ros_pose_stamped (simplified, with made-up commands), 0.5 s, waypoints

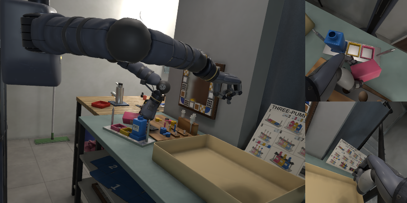R 688 -332 295, 43 1 -90, 90 -1 43, 0, tips 21 44 80, 18 47 124, 6 44 75, -10 40 66, -22 39 60. L 531 157 66, -18 66 -73, 46 71 53, 44, tips 16 -16 124, 24 -75 125, 7 -75 125, -10 -42 56, -22 -41 51. Base. Camera 91 -1023 456, 39 89 -22, 92 -37 12
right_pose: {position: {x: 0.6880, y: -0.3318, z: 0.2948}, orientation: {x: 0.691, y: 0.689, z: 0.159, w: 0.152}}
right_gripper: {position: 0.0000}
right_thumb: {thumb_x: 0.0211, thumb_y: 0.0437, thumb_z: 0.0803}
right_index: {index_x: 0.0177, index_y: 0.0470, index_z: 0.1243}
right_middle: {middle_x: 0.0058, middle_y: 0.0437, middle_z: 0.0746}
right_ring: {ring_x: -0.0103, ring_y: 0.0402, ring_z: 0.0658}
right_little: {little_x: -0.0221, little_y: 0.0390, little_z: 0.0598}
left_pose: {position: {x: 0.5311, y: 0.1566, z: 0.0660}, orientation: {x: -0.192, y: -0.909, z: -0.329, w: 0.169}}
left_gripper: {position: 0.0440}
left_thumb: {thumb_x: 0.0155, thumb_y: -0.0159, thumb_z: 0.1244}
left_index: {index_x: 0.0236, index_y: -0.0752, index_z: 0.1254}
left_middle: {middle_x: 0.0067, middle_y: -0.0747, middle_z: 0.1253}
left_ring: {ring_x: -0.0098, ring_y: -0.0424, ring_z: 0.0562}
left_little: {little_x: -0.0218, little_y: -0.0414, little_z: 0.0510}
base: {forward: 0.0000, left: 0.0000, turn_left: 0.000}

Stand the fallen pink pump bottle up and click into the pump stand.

right_pose: {position: {x: 0.6880, y: -0.3319, z: 0.2948}, orientation: {x: 0.691, y: 0.689, z: 0.159, w: 0.152}}
right_thumb: {thumb_x: 0.0211, thumb_y: 0.0439, thumb_z: 0.0800}
right_index: {index_x: 0.0176, index_y: 0.0472, index_z: 0.1239}
right_ring: {ring_x: -0.0103, ring_y: 0.0402, ring_z: 0.0657}
right_little: {little_x: -0.0225, little_y: 0.0383, little_z: 0.0600}
left_pose: {position: {x: 0.5306, y: 0.1590, z: 0.0861}, orientation: {x: -0.195, y: -0.910, z: -0.327, w: 0.165}}
left_gripper: {position: 0.0291}
left_thumb: {thumb_x: 0.0174, thumb_y: -0.0406, thumb_z: 0.1189}
left_index: {index_x: 0.0223, index_y: -0.0617, index_z: 0.1228}
left_middle: {middle_x: 0.0062, middle_y: -0.0627, middle_z: 0.1222}
left_ring: {ring_x: -0.0099, ring_y: -0.0420, ring_z: 0.0565}
left_little: {little_x: -0.0212, little_y: -0.0405, little_z: 0.0518}
base: {forward: 0.0000, left: 0.0000, turn_left: 0.001}
